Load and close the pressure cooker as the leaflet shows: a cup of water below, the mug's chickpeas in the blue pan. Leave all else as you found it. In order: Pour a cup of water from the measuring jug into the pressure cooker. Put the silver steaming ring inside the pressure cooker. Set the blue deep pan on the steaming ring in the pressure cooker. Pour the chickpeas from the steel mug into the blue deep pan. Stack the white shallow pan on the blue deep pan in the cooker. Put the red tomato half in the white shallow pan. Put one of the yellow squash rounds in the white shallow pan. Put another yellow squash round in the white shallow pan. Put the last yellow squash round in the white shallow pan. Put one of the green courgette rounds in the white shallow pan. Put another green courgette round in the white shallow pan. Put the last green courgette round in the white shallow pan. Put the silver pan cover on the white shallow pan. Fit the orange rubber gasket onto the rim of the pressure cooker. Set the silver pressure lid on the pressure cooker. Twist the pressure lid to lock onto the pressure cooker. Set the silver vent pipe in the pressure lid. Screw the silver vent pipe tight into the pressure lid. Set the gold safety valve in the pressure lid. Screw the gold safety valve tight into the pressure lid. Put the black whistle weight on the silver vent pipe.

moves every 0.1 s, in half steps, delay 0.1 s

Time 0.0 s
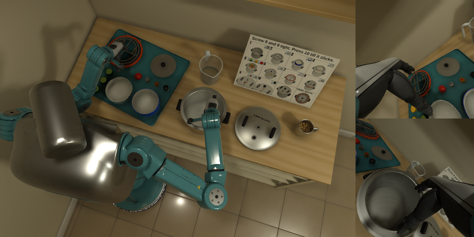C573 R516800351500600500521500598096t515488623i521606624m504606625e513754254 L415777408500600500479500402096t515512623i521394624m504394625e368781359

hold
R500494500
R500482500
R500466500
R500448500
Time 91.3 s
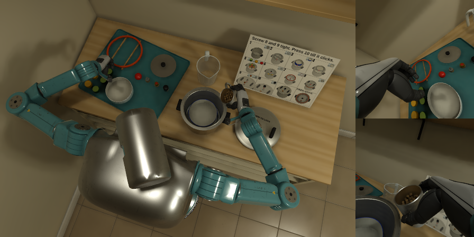C573 R541792366463582544525463590061t515507625i521583625m504584625e579764255 L399786398500600500486500401034t515478624i522429625m504429625e331742338

hold
hold
hold
hold
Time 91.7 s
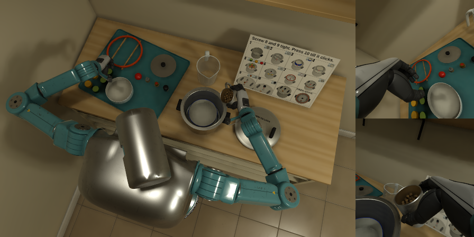C573 R541792366463582544526463589061t515507625i521583625m504584625e579764255 L399786398500600500486500401034t515478624i522429625m504429625e331742338

R498500499502500496500
R494500498502500490500
R489500495503500482500
R483502493505500476500
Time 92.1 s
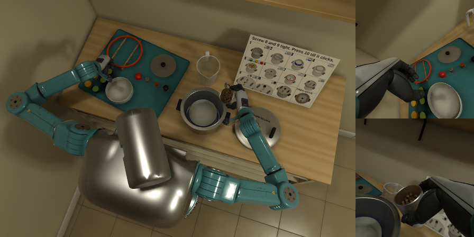C573 R540792366469584545523460589061t515507625i521583625m504584625e578766255 L399786398500600500486500401034t515478624i522429625m504429625e331742338

R479504493509500469500
R477504493508500464500
R475506492509500463500
R477506493509500463500
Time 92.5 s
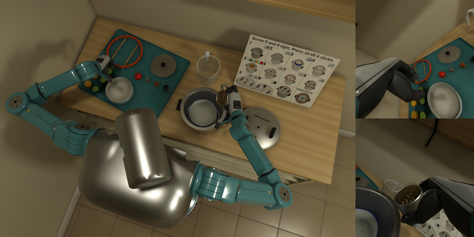C573 R537793365487586550514452587061t515506625i521582625m504584625e575771255 L399786398500600500486500401034t515478624i522429625m504429625e331742338

R477510493507500462500
R478512495507500462500
R480512496508500464500
R482512497507500466500
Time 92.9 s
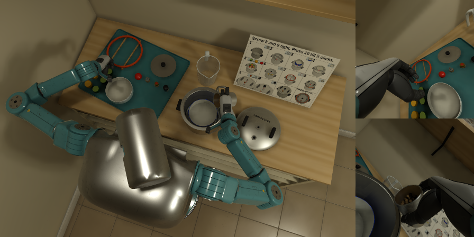C573 R533796364510583555500445584061t516506625i521582625m504584625e569779256 L399786398500600500486500401034t515478624i522429625m504429625e331742338

R484508496506500470500
R486506496505500476500
R488504497504500480500
R490504498504500480500
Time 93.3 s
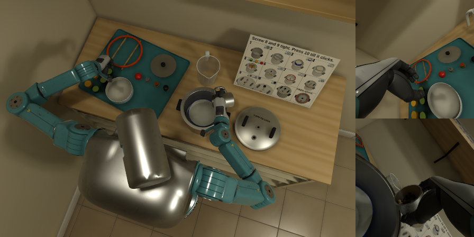C573 R531797363527577558488443581061t516506625i521582625m504583625e564785257 L399786398500600500486500401034t515478624i522429625m504429625e331742338

R490504498504500480500e490508502
R491504496503500482500
R490504498503500482500
R490506498503500482500
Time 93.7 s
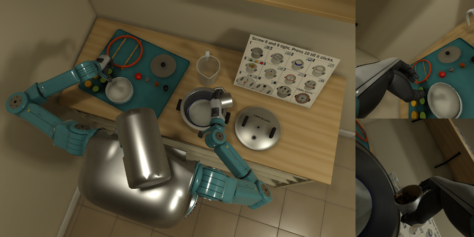C573 R529798363537571560480443580061t516506625i521582625m504583625e561787257 L399785398500600500486500401034t515478624i522429625m504429625e331742338

R490504498504500480500
R489504495504500480500
R488506497505500483500
R488508497505500483500
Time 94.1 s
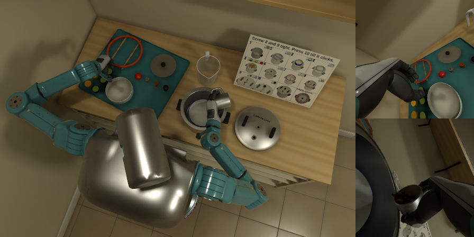C573 R527799363547562562472444578061t516506625i521582625m504583625e557791257 L399786398500600500486500401034t515478624i522429625m504429625e331742338

R490506498504500480500
R490506498504500480500
R488506497503500482500
R488506497503500482500
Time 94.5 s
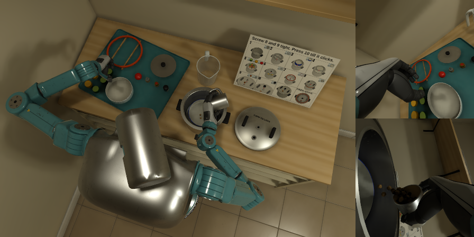C573 R525800362555554564465446576061t516506625i521582625m504583625e555792257 L399786398500600500486500401034t515478624i522429625m504429625e331742338

R488506497504500480500
R490508498504500480500
R489510495503500482500
R489508495505500483500
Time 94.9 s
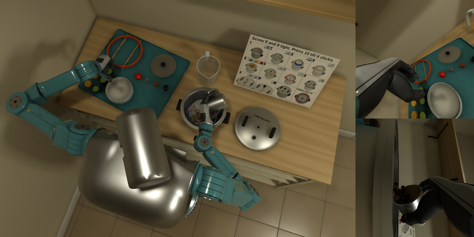C573 R523801362562544565457449575061t516506625i521582625m504583625e552794256 L399786398500600500486500401034t515478624i522429625m504429625e331742338

R488508497505500483500
R489506500503498482500
R492506499502500484500
R494504498503500488500
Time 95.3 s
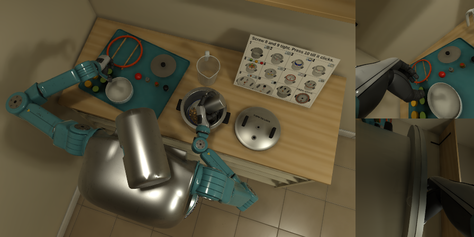C573 R521803362566534567451453573061t516506625i521582625m504583625e549796256 L399786398500600500486500401034t515478624i522429625m504429625e331742338

hold
hold
hold
hold
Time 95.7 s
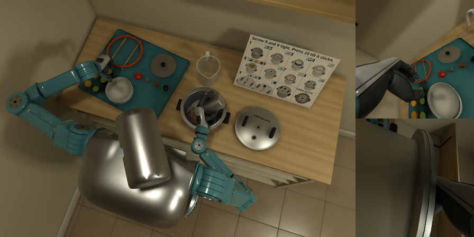C573 R521803361568531567449454573061t516506625i521582625m504584625e548796256 L399786398500600500486500401034t515478624i522429625m504429625e331742338

R500500500
hold
hold
hold
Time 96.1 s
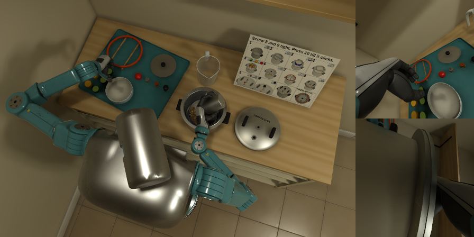C573 R521803361568531567449454573061t516506625i521582625m504584625e549796256 L399786398500600500486500401034t515478624i522429625m504429625e331742338

hold
R502498501498500504500
R504496502499500508500
R510492502498500516500
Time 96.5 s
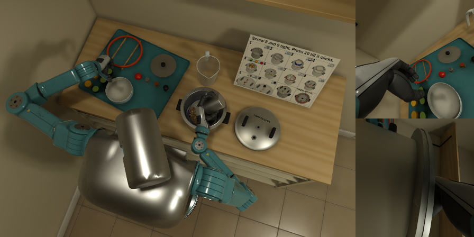C573 R521803361567532567450454573061t516506625i521582625m504584625e549796256 L399786398500600500486500401034t515478624i522429625m504429625e331742338

R514488502495500524500e520490504
R518486503494500530500e524486505
R519484506493500534500
R520484504492500536500
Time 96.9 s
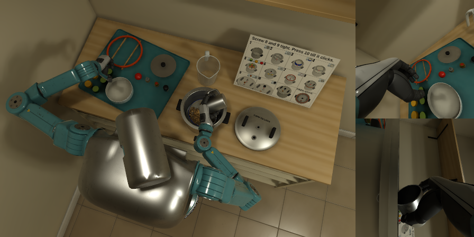C573 R524801362560547565459448575061t516506625i521582625m504583625e552794256 L399785398500600500486500401034t515478624i522429625m504429625e331742338

R520484504493500538500
R522486505493500538500
R522486505492500536500
R520488504492500536500
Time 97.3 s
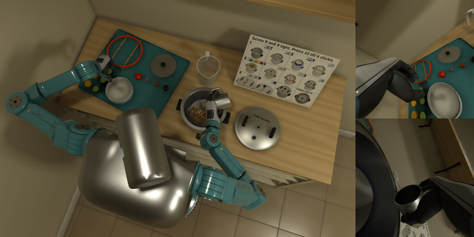C573 R528799363544565562474443578061t516506625i521582625m504583625e557790257 L399786398500600500486500401034t515478624i522429625m504429625e331742338

R518488503494500536500
R518488503494500536500
R520488504492500536500
R520488504492500536500
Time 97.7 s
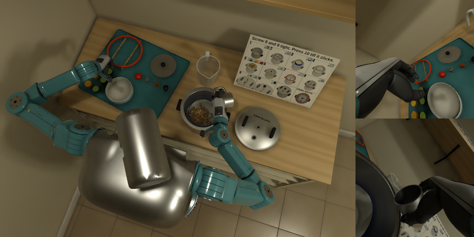C573 R532797364522579557491443582061t516506625i521582625m504583625e565784257 L399786398500600500486500401034t515478624i522429625m504429625e331742338

R520486504494500536500e533462499
R520486504493500538500
R520486504491500537500
R522488505492500536500
